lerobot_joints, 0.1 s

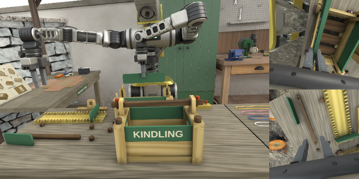R joints 114 65 -116 71 -79 89 -79, 471 -490 257, 0 0 -100, -99 14 0, 33. L joints 108 -1 -98 123 -79 74 30, 207 -47 217, 0 0 -100, 100 -1 0, 8. Torso joints 462. Base. Camera 1173 2 433, -95 -10 -30, -9 99 -7
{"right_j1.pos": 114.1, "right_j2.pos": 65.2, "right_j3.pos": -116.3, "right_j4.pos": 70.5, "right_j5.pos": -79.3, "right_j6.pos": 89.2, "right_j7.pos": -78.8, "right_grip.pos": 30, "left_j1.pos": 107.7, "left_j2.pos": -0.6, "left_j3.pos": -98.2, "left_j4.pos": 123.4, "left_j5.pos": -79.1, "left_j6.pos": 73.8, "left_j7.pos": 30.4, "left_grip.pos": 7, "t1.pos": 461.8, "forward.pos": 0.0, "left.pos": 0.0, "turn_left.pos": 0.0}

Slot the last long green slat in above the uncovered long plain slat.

{"right_j1.pos": 114.1, "right_j2.pos": 65.2, "right_j3.pos": -116.3, "right_j4.pos": 70.5, "right_j5.pos": -79.3, "right_j6.pos": 89.2, "right_j7.pos": -78.9, "right_grip.pos": 30, "left_j1.pos": 107.2, "left_j2.pos": -0.8, "left_j3.pos": -99.0, "left_j4.pos": 123.4, "left_j5.pos": -80.0, "left_j6.pos": 73.3, "left_j7.pos": 30.6, "left_grip.pos": 0, "t1.pos": 461.7, "forward.pos": -0.2, "left.pos": 0.0, "turn_left.pos": 0.0}
